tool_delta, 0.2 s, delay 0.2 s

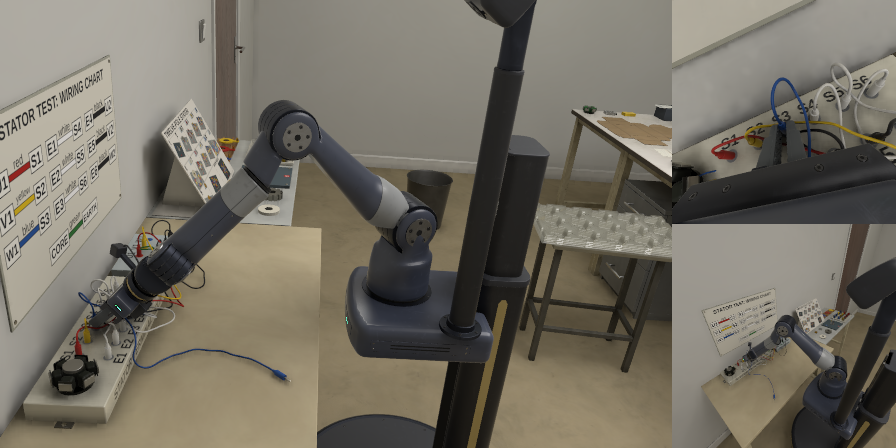R -432 729 1040, -71 70 11, 15 0 99, 10. Base. Camera 794, 3 42 91, 100 -7 0

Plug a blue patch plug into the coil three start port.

R490500509500498500490 B500500500
